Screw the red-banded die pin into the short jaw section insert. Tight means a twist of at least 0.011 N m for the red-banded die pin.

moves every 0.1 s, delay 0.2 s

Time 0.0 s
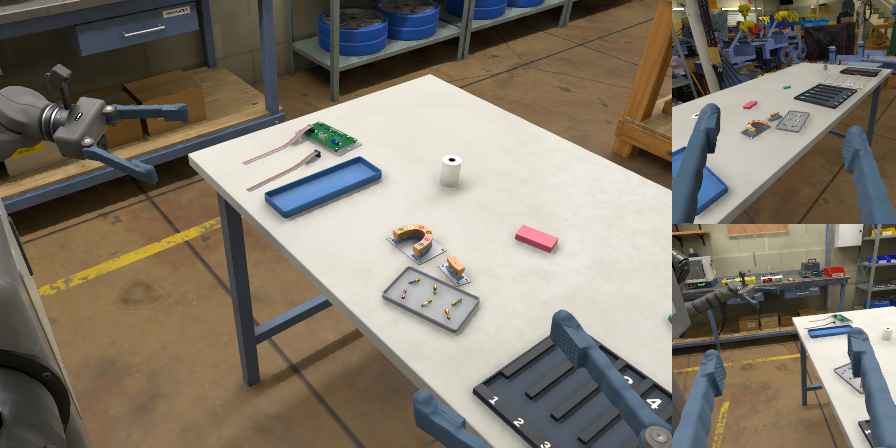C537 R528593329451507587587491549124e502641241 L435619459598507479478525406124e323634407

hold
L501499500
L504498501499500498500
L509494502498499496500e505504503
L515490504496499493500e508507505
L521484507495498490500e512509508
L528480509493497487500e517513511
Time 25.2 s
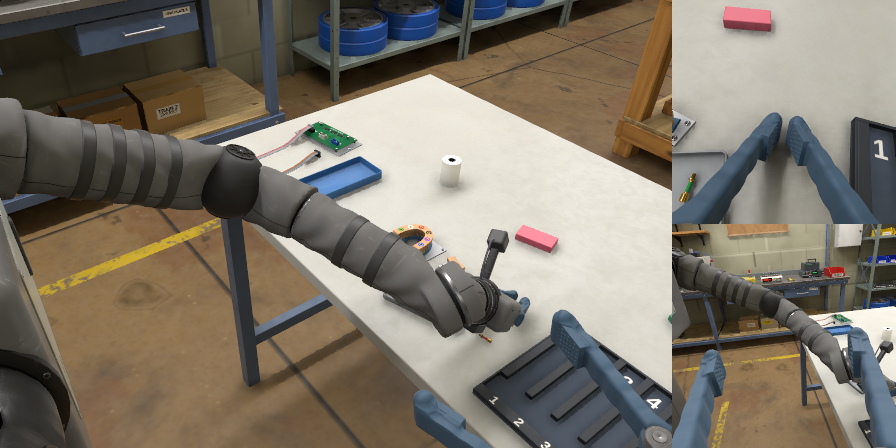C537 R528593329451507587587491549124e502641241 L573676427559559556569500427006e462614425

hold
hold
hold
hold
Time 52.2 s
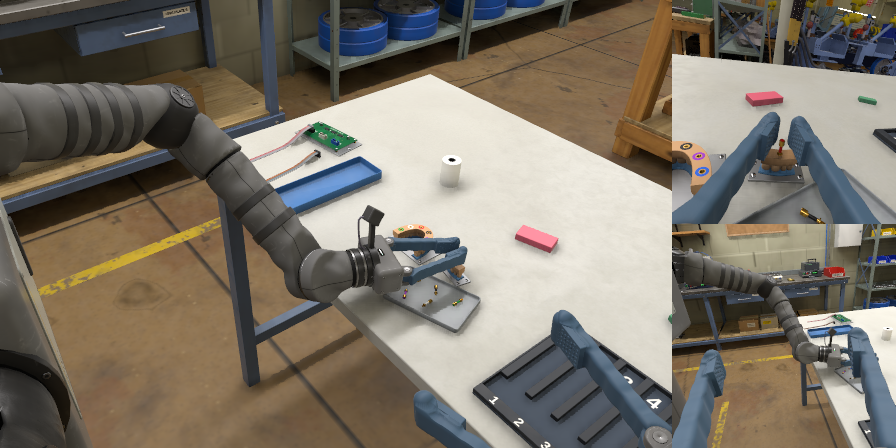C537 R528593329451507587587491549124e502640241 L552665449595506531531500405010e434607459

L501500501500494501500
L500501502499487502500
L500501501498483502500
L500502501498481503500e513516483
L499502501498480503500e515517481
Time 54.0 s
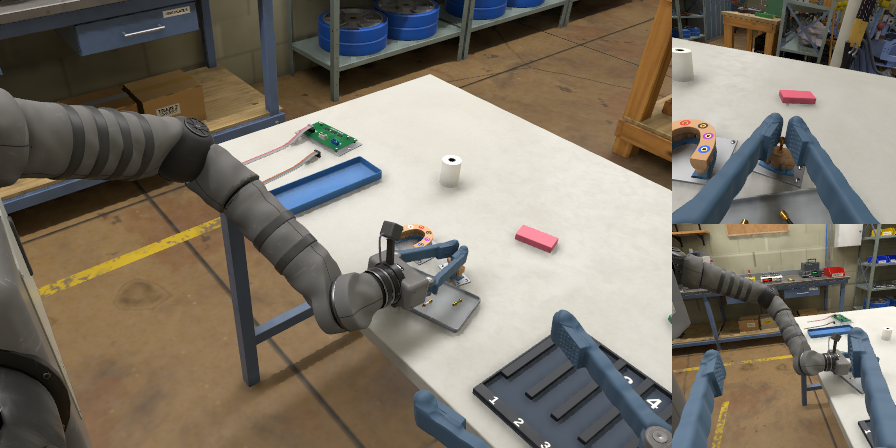C537 R528593329451507587587491549124e502640241 L552666450579512561561500421004e440616449

hold
L500499500500506500500
L501499499500513500500
L501499499500518500500
L501499499500519500500
L500499499500519500500
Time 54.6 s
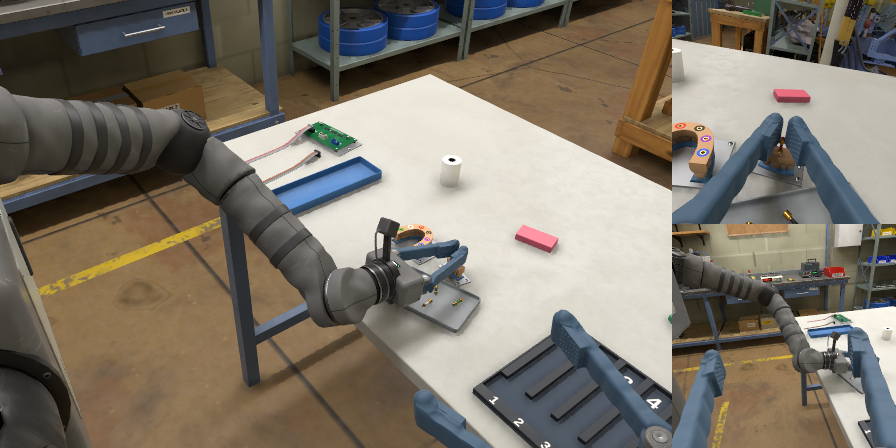C537 R528593329451507587587491549124e502640241 L552666450585512551551500414004e438612453

L500499499500518500500
L500500499500513501500
hold
hold
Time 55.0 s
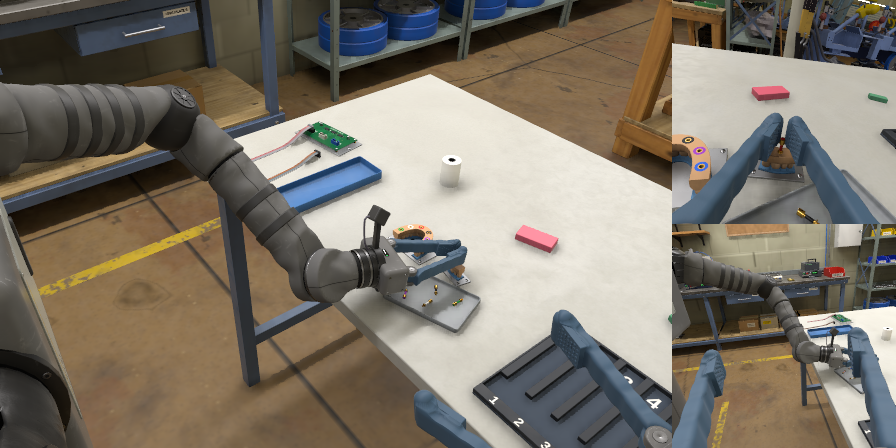C537 R528593329451507587587491549124e502640241 L553666449594512532533500405003e434606459

hold
hold
L499499500500500500510
hold
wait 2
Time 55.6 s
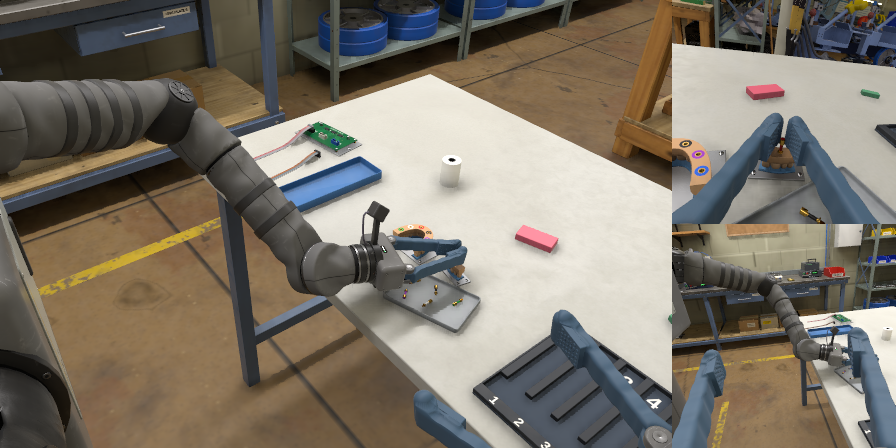C537 R528593329451507587587491549124e502640241 L553666449594513531531500405003e434605459

hold
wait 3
L494490497e497492505
L487479495e490485511
L474471491e480481517
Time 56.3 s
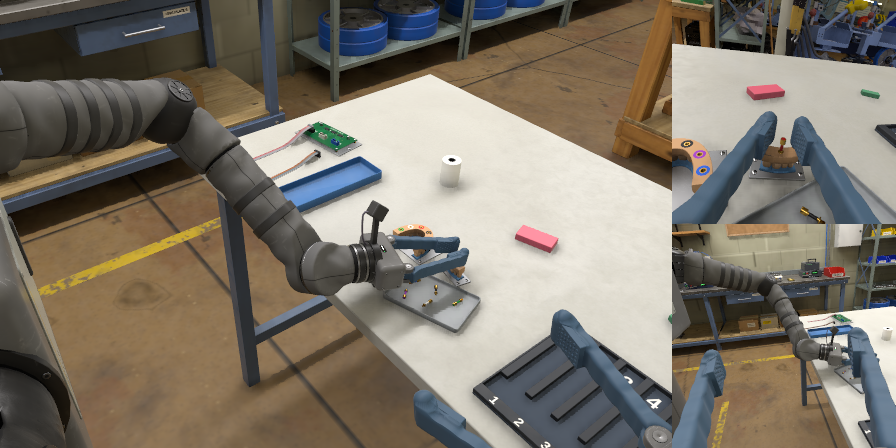C537 R528593329451507587587491549124e502640241 L552666449594513531531500405016e433604460

L463469488e471483520
L455469485e465485520
L454470485e464487518
L467479489e474491512
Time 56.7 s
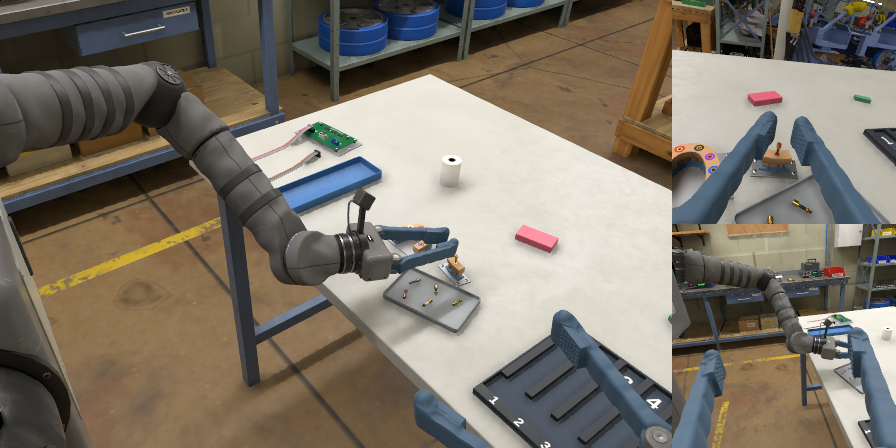C537 R528593329451507587587491549124e502640241 L543656446594513531531500405016e425598466

L483489495
hold
hold
hold
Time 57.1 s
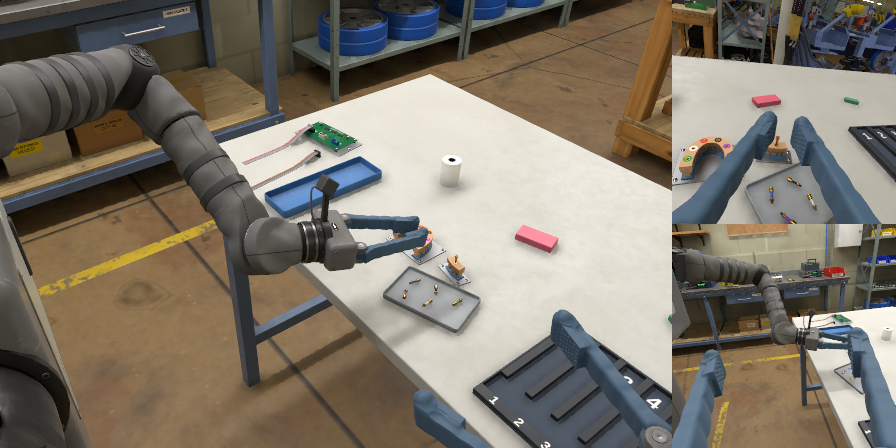C537 R528593329451507587587491549124e502640241 L532649443594513531531500405016e418596469

hold
hold
hold
hold
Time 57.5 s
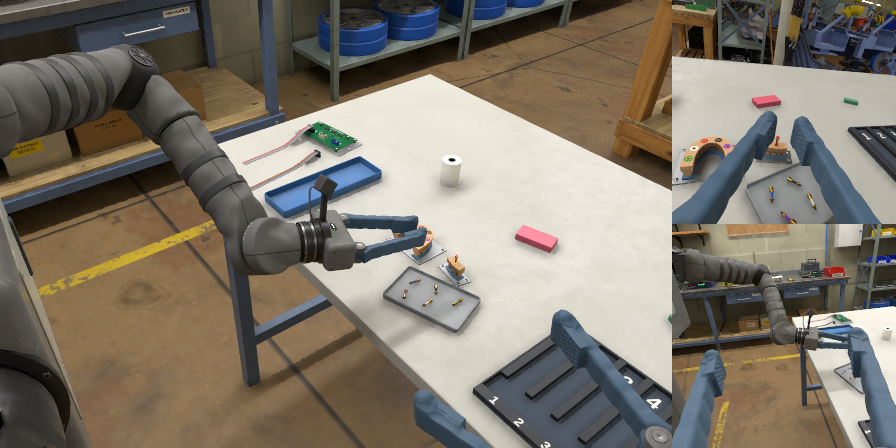C537 R528593329451507587587491549124e502640241 L532649443594513531531500405016e418596469

hold
hold
hold
hold
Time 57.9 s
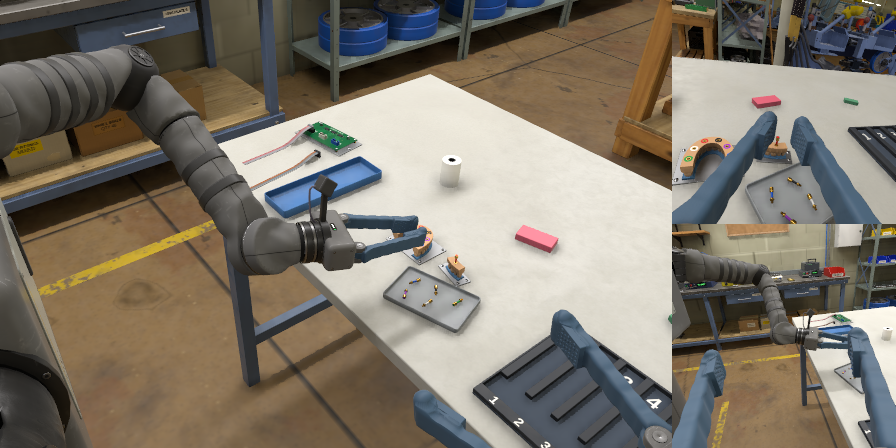C537 R528593329451507587587491549124e502640241 L532649443594513531531500405016e418596469

done
